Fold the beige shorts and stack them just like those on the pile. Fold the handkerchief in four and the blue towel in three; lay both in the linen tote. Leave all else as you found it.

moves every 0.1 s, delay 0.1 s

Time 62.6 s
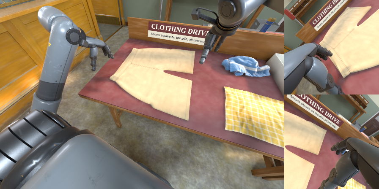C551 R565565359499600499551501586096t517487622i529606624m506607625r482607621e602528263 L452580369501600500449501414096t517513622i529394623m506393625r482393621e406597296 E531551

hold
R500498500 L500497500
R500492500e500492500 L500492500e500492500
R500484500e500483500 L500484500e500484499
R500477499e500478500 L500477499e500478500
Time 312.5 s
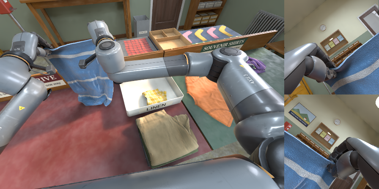C553 R453561373473565571473424559000t517542621i524556624m506555624r487551621e563556323 L405561358486565575516576437000t515461624i524449625m506448626r487452621e382591233 E492553

R500497500 L500497500
hold
hold
hold
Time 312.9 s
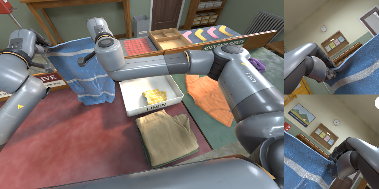C553 R452559373473565571473424559000t517542621i524556624m506555624r487551621e563554323 L405559358486564575516577438000t515461624i524449625m506448626r487452621e382590234 E492553

hold
hold
hold
hold
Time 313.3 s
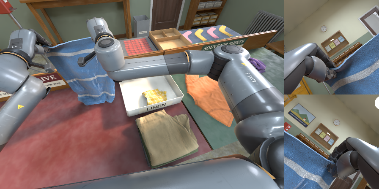C553 R452559373473565571473424559000t517542621i524556624m506555624r487551621e563554323 L405559358486564575516577438000t515461624i524449625m506448626r487452621e382590234 E492553

hold
hold
hold
hold
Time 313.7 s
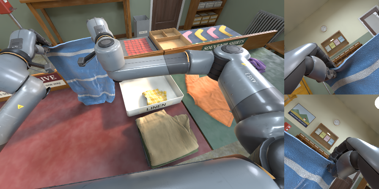C553 R452559373473565571473424559000t517542621i524556624m506555624r487551621e563554323 L405559358486564575516577438000t515461624i524449625m506448626r487452621e382590234 E492553

hold
hold
hold
hold
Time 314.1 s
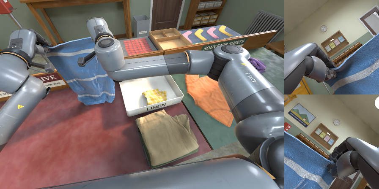C553 R452559373473565571473424559000t517542621i524556624m506555624r487551621e563554323 L405560358486564575516577438000t515461624i524449625m506448626r487452621e382590234 E492553

hold
R500491501501500500500 L500491500e496492503
R500482501 L500482501501500500500e494488507
R501476502501500501500 L500476502e494487510
R501475502501500501500 L500474502501500500500e494487512
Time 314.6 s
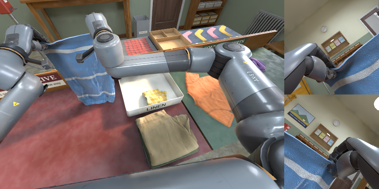C553 R452555373473564572473423558000t517542621i524556624m506555624r487551621e563553323 L405555358486564576516577438000t515461624i524449625m506448626r487452621e381588235 E492553

R500473502501500501500 L500473502502500501500e494486512
R500473502502500500500 L500474503
R500474503 L500474503
R500476503501500501500 L500475503501500500500
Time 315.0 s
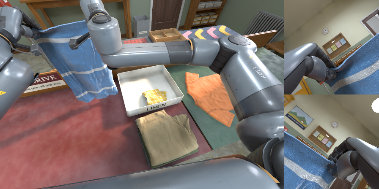C553 R452543374472562573473422556000t517542621i524556624m506555624r487551621e562548324 L405543360485562577516578440000t515461624i524449625m506448626r487452621e378582240 E492553

R501477505501500501500 L501477505502500500500
R502478506502500501500e502489500 L502478506502499500500
R504479507502500501500 L503480508502500501500
R505480509502500501500 L505480509502500501500
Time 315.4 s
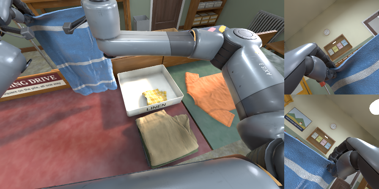C553 R453533377472560575474420555000t517542621i524556624m506555624r487551621e562544324 L405534362485561578516579441000t515461624i524449625m506448626r487452621e377577246 E492553

R506481510 L505481510502500500500
R506482510502500500500 L505481510502500500500
R506483509502500501500 L505483509502500500500
R505485507 L505485507502500501500e500490511
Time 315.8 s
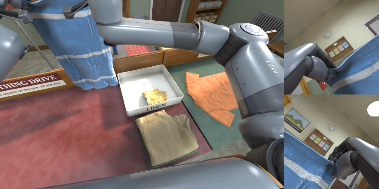C553 R455525381471558576475419553000t517542621i524556624m506555624r487551621e563541323 L407525366484558580516581444000t515461624i524449625m506448626r487452621e377573253 E492553

R503491504501500500500 L503492504
hold
hold
hold
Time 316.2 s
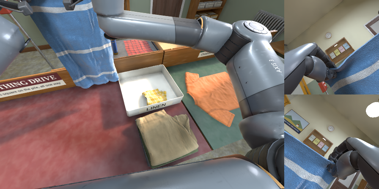C553 R456522383471557577475418552000t517542621i524556624m506555624r487551621e563539323 L408522368484557580515582445000t515461624i524449625m506448626r487452621e377570257 E492553

hold
L500499500
hold
hold
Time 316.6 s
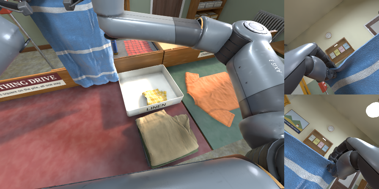C553 R456522383471557577475418552000t517542621i524556624m506555624r487551621e563539323 L408522368484557580515582445000t515461624i524449625m506448626r487452621e377570257 E492553

hold
hold
hold
hold
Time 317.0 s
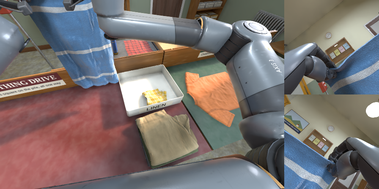C553 R456522383471557577475418552000t517542621i524556624m506555624r487551621e563539323 L408522368484557580515582445000t515461624i524449625m506448626r487452621e377570257 E492553

hold
hold
hold
hold
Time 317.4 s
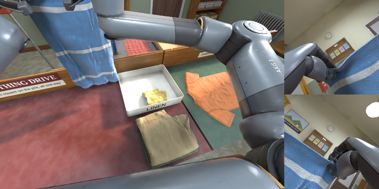C553 R456522383471557577475418552000t517542621i524556624m506555624r487551621e563539323 L408522368484557580515582445000t515461624i524449625m506448626r487452621e377570257 E492553

hold
hold
hold
hold
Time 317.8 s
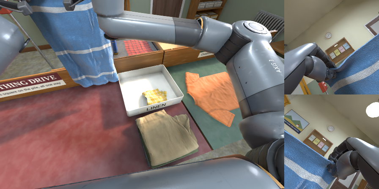C553 R456522383471557577475418552000t517542621i524556624m506555624r487551621e563539323 L408522368484557580515582445000t515461624i524449625m506448626r487452621e377570257 E492553

hold
hold
hold
hold
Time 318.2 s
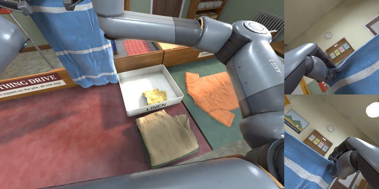C553 R456522383471557577475418552000t517542621i524556624m506555624r487551621e563539323 L408522368484557580515582445000t515461624i524449625m506448626r487452621e377570257 E492553

hold
hold
hold
hold
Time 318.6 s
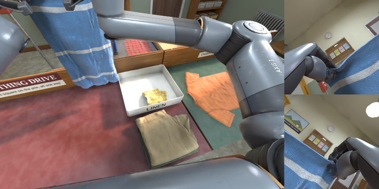C553 R456522383471557577475418552000t517542621i524556624m506555624r487551621e563539323 L408522368484557580515582445000t515461624i524449625m506448626r487452621e377570257 E492553

hold
hold
hold
hold
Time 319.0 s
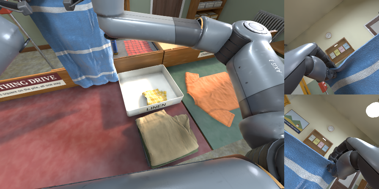C553 R456522383471557577475418552000t517542621i524556624m506555624r487551621e563539323 L408522368484557580515582445000t515461624i524449625m506448626r487452621e377570257 E492553

hold
hold
hold
hold
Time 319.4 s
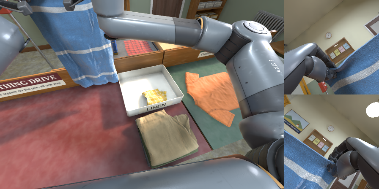C553 R456522383471557577475418552000t517542621i524556624m506555624r487551621e563539323 L408522368484557580515582445000t515461624i524449625m506448626r487452621e377570257 E492553

hold
R508499504 L508500503
R515499508e516498497 L516499508
R521499510 L521499511
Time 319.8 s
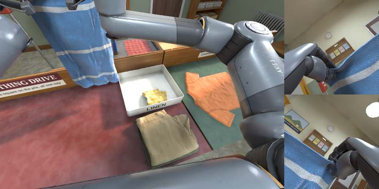C553 R458522384471557577475418552000t517542621i524556624m506555624r487551621e565539323 L411522369484557580515582445000t515461624i524449625m506448626r487452621e378570258 E492553

R523498511 L523498511501500500500
R523499512 L523499511
R523499512501500501500 L522499512
R523499512 L523499513
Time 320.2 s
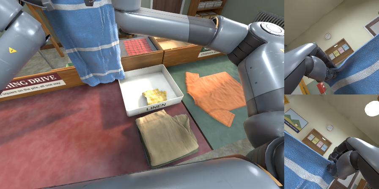C553 R467521389471557577475418552000t517542621i524556624m506555624r487551621e572539321 L420522374484557581515582445000t515461624i524449625m506448626r487452621e381569267 E492553

R524499513e519498493 L524498513
R526498513 L525498513
R526498513 L526499512
R525499513 L525499512501500500500e514496519
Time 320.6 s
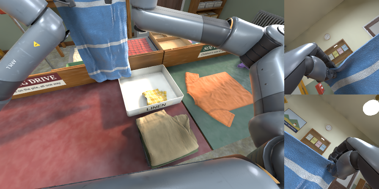C553 R478521395470556577476417551000t517542621i524556624m506555624r487551621e580540318 L430521380484557581515582445000t515461624i524449625m506448626r487452621e387569277 E492553

R524499513 L524499513e514495518
R523499513501500500500 L523499513
R523500513 L522500513
R524500513 L523500512
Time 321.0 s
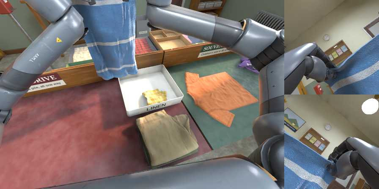C553 R488521401470556577476417551000t517542621i524556624m506555624r487551621e587541315 L441521386484556581515583446000t515461624i524449625m506448626r487452621e394567285 E492553

R524500513 L524500512
R524500513 L524500513
R525500513 L524501514501500500500
R525501514501500500500e511499492 L525501514e518494514
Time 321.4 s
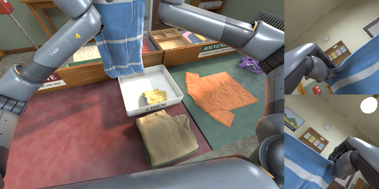C553 R499521406470556578476417551000t517542621i524556624m506555624r487551621e592542312 L451521392484556581515583446000t515461624i524449625m506448626r487452621e402566292 E492553

R525501515 L525501514
R525502514 L525501514501501500500
R524502513 L524502514
R523502513 L522502513
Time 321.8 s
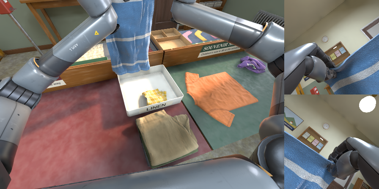C553 R510522413470555578476417550000t517542621i524556624m506555624r487551621e596542309 L462522398484555582515583447000t515461624i524449625m506448626r487452621e410564298 E492553

R521502513 L520502512
R518502512 L518503511
R515502510 L515503510501500501500
R512503508501500501500 L512503508
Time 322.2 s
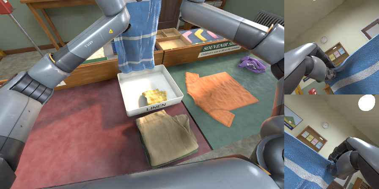C553 R518523418470555578476417550000t517542621i524556624m506555624r487551621e598543307 L471523403484555582515583447000t515461624i524449625m506448626r487452621e418563302 E492553

R509504507 L509503506
R506506506500500500500 L506505505e504497502
R505507504499500499500 L504508505499500499500
R503511503 L503512504
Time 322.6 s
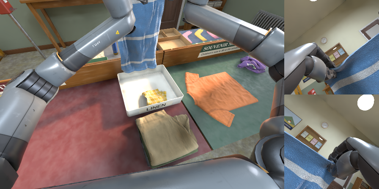C553 R522525421470555578476416549000t517542621i524556624m506555624r487551621e598545307 L475525406484555582514584447000t515461624i524449625m506448626r487452621e422562304 E492553

R503515504499500500500 L503515503499500500500
R503517504499500500500 L502517503499500500500
R503518504 L502518503
R501517503499500499500 L501518503499500500500
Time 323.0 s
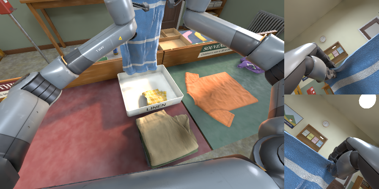C553 R523532423470556577476417551000t517542621i524556624m506555624r487551621e599548307 L476532408484556581515583446000t515461624i524449625m506448626r487452621e423564304 E492553

R500516503e499505501 L500516503498500500500
R499515503499500500500 L499514503
R498513504499500500500 L498513504499501499500
R498512506499500499500 L498513506
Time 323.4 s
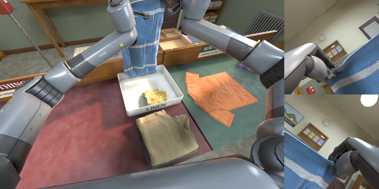C553 R523539424470557576475418552000t517542621i524556624m506555624r487551621e598552307 L476539410484558580515582444000t515461624i524449625m506448626r487452621e423567303 E492553

R498512507499500499500 L497512507499500500500
R498512507 L498512506499500500500
R498511506499500500500 L498511505499500500500e499500500
R498510504498500500500 L498510504499500500500
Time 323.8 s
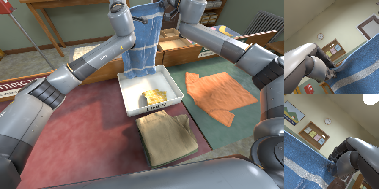C553 R523545427471559576475419553000t517542621i524556624m506555624r487551621e596555309 L475545412485559579515581443000t515461624i524449625m506448626r487452621e424569302 E492553

R499508502 L499508502499500500500
R500508500 L500508500499500499500
R501508499499500499500 L500508499
R501507497 L501507497499500500500
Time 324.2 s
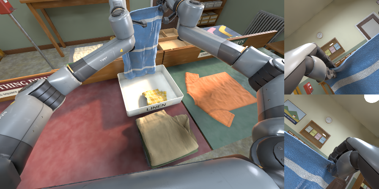C553 R522549428471560575474420554000t517542621i524556624m506555624r487551621e595557310 L475549413485560578516580442000t515461624i524449625m506448626r487452621e424570302 E492553

R501506496 L501507496
R501506495 L501506495499500500500
R501505495499500500500 L501505495
R502504494 L501504493499500500500
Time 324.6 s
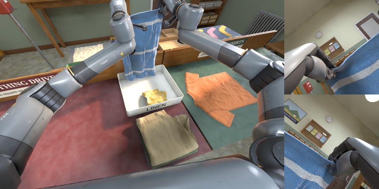C553 R523552427472561574474421555000t517542621i524556624m506555624r487551621e596558309 L475552412485561578516579441000t515461624i524449625m506448626r487452621e423572302 E492553

R503504492499500499500 L502504492
R504504489499501499500 L503503489499500500500
R504503487 L504503487499500500500
R504503486499500500500 L504502486499500499500
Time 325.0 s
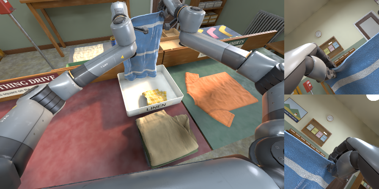C553 R524554423473562573474422557000t517542621i524556624m506555624r487551621e599558306 L476554408485562577516578439000t515461624i524449625m506448626r487452621e422573300 E492553

R504503487 L504503487499500499500e496502498
R504503488499500499500 L504504487498500500500
R504505488498500499500 L504504488
R504506489 L503506489499500500500
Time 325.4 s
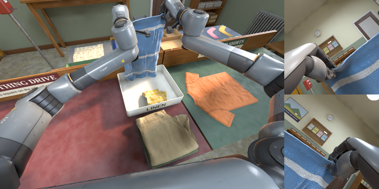C553 R526555417473564572473423558000t517542621i524556624m506555624r487551621e603558303 L478555402486564575516577438000t515461624i524449625m506448626r487452621e421575299 E492553

R503507490e507498493 L503507490499500500500
R503509491499500500500e506499494 L503509491
R502511491 L503511491499500500500
R503511491499500499500 L502512491
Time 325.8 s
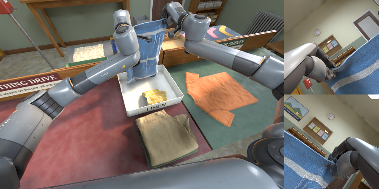C553 R527559413473565571473424559000t517542621i524556624m506555624r487551621e606557299 L480559398486565575516576437000t515461624i524449625m506448626r487452621e420577298 E492553

R503512491 L502512491499500500500
R502512492499500500500 L502512492499500499500
R502512493499500500500 L502511493499500499500
R502511494 L502511493499500500500
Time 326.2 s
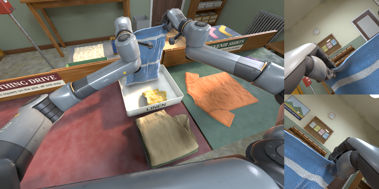C553 R528564409474566571473425560000t517542621i524556624m506555624r487551621e608559296 L481564394486566574517575436000t515461624i524449625m506448626r487452621e419581296 E492553

R502509494499500499500 L502509494499500500500
R501505496 L501505496
hold
hold
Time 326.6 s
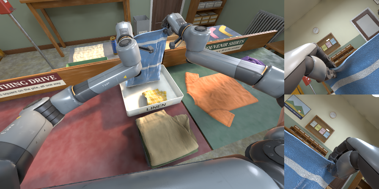C553 R529567407474567570472426561000t517542621i524556624m506555624r487551621e610560295 L481567392486567573517574435000t515461624i524449625m506448626r487452621e419583295 E492553

hold
R500500500
hold
hold
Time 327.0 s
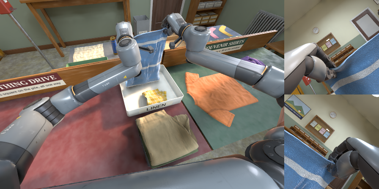C553 R529567407474567570472426561000t517542621i524556624m506555624r487551621e610560294 L481567392486567573517574435000t515461624i524449625m506448626r487452621e419583295 E492553

hold
hold
hold
hold
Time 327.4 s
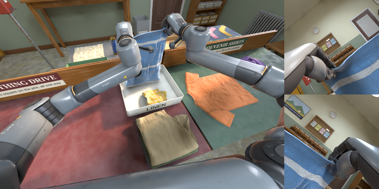C553 R529567407474567570472426561000t517542621i524556624m506555624r487551621e610560295 L481567392486567573517574435000t515461624i524449625m506448626r487452621e419583295 E492553

hold
hold
hold
hold
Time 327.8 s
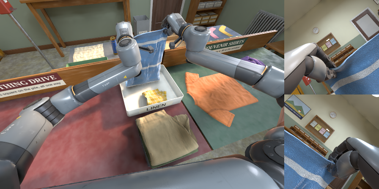C553 R529567407474567570472426561000t517542621i524556624m506555624r487551621e610560295 L481567392486567573517574435000t515461624i524449625m506448626r487452621e419583295 E492553

hold
hold
hold
hold
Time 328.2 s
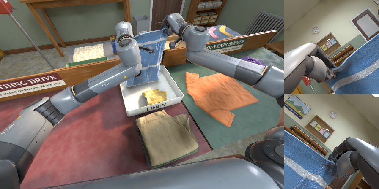C553 R529567407474567570472426561000t517542621i524556624m506555624r487551621e610560295 L481567392486567573517574435000t515461624i524449625m506448626r487452621e419583295 E492553

hold
hold
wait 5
R501504496 L501505496
R503510492499500500500 L502510491499500500500e497503497
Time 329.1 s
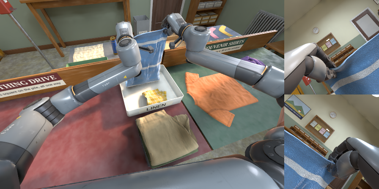C553 R529567407474567570472426561000t517542621i524556624m506555624r487551621e610560295 L481567392486567573517574435000t515461624i524449625m506448626r487452621e419583295 E492553

R504513489 L504512488
R504513487 L504512487499500500500
R504514487499500500500 L504514487
R504514487 L504515487499500500500
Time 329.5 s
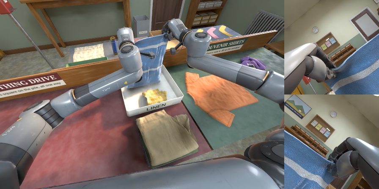C553 R530572403474567569472426561000t517542621i524556624m506555624r487551621e612563291 L483572388486568572517573434000t515461624i524449625m506448626r487452621e418585293 E492553

R503515488499500499500 L503515488499500500500
R503516490 L503515490
R502515493e503503494 L502515493499500500500
R501515496499500500500e501505496 L501515495
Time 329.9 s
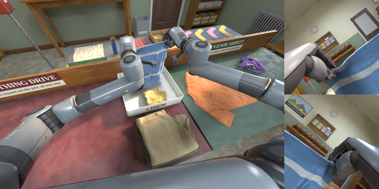C553 R532579398475569568471427562000t517542621i524556624m506555624r487551621e614566287 L484579383487569572517573434000t515461624i524449625m506448626r487452621e418589290 E492553

R501515499 L500514499499500499500
R500514502499500500500 L499515502
R499515504499500499500 L499515503499500500500e499501499
R498515505 L499515504
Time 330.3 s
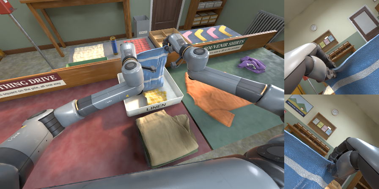C553 R532585397475569568472428563000t517542621i524556624m506555624r487551621e613569286 L484585382487570571518572433000t515461624i524449625m506448626r487452621e418592288 E492553

R498514506499500500500 L498514506499500500500
R498513506 L497514507
R497512507499500500500 L497512507499500500500
R497512509499500499500 L497512508498500500500
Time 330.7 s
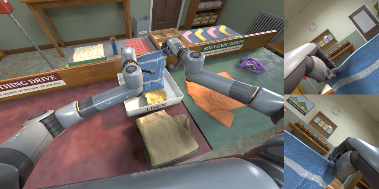C553 R531592399475570567471429564000t517542621i524556624m506555624r487551621e611574287 L484592385487570570518571432000t515461624i524449625m506448626r487452621e418592288 E492553

R496511511499500499500 L496511511
R496511513499500499500 L496511513499500499500
R496511514498500499500 L495510514499500499500
R496509514 L495510514498501499500
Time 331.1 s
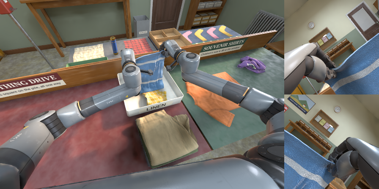C553 R530597404476572565470430565000t517542621i524556624m506555624r487551621e607577290 L482597389487572568518569430000t515461624i524449625m506448626r487452621e419593288 E492553

R495509514499500500500 L495510514e501496504
R495510514499500500500 L495510514499500500500e502496504
R496511514 L495511513499500500500e503497503
R496511513499500499500 L496511512498500500500
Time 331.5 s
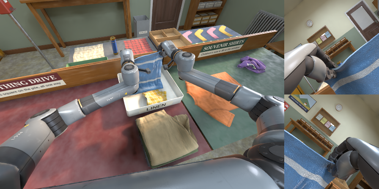C553 R528601410476573564470432567000t517542621i524556624m506555624r487551621e602580295 L480601396488574567518568429000t515461624i524449625m506448626r487452621e420592289 E492553

R497511511498500499500 L496511511
R497512510 L496512510499500499500
R497513510499500499500 L497513510499500499500
R497513510498501499500 L497513510498500500500
